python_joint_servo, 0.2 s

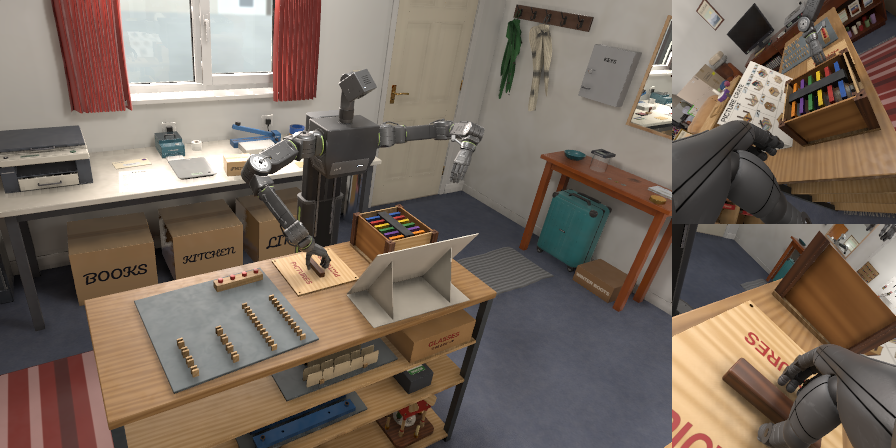R joints 88 66 -119 85 136 -55 -96, 454 -328 27, 0 1 -100, 0 100 1, 44, tips 13 11 105, 18 67 105, 4 68 105, -11 68 102, -23 69 92. L joints 108 84 -89 107 118 -76 -34, 434 338 298, 0 0 -100, -52 85 0, 81, tips 13 10 103, 18 -89 104, 3 -90 105, -11 -90 102, -24 -88 86. Torso joints 772. Base. Camera 1796 -1124 1079, -73 48 -48, 50 86 9
right.servo_j([1.543, 1.156, -2.073, 1.492, 2.380, -0.963, -1.676])
right.gripper.move(0.044)
right.move_thumb(0.013, 0.011, 0.105)
right.move_index(0.018, 0.067, 0.105)
right.move_middle(0.004, 0.068, 0.105)
right.move_ring(-0.011, 0.068, 0.102)
right.move_little(-0.023, 0.069, 0.092)
left.servo_j([1.877, 1.473, -1.550, 1.870, 2.060, -1.329, -0.598])
left.gripper.move(0.081)
left.move_thumb(0.013, 0.010, 0.103)
left.move_index(0.018, -0.089, 0.104)
left.move_middle(0.003, -0.090, 0.105)
left.move_ring(-0.011, -0.090, 0.102)
left.move_little(-0.024, -0.088, 0.086)
torso.move(0.772)
base.move(0.000, 0.000, 0.000)

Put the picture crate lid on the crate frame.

right.servo_j([1.540, 1.156, -2.073, 1.492, 2.380, -0.960, -1.677])
right.gripper.move(0.043)
right.move_thumb(0.013, 0.013, 0.105)
right.move_index(0.018, 0.066, 0.105)
right.move_middle(0.004, 0.066, 0.105)
right.move_ring(-0.011, 0.067, 0.102)
right.move_little(-0.023, 0.068, 0.092)
